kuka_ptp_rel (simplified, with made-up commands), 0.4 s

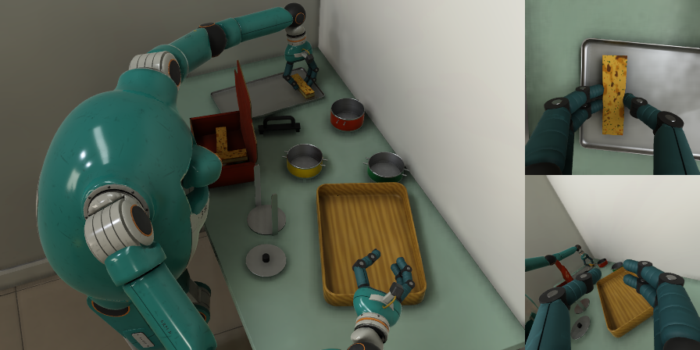R joints 40 39 14 83 114 -84 52, 534 -238 1089, 25 97 -7, 90 -26 -36, 30, tips 0 -24 145, 12 23 147, -12 23 147. L joints 26 70 -3 45 78 -84 -7, 379 688 803, 12 -14 -98, -88 -46 -4, 24, tips 0 22 145, 12 -19 147, -12 -19 147. Torso joints 474. Base. Camera 350 -1047 2151, -4 70 -71, 100 4 -2

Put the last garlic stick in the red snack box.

R: GRIP(30.0)
L: PTP_REL {A1 -0.37, A2 0.64, A3 0.41, A4 0.97, A5 0.31, A6 -0.66, A7 0.60}
L: GRIP(20.1)
L: SET_middle({middle_x 0.0, middle_y 1.4, middle_z -0.8})
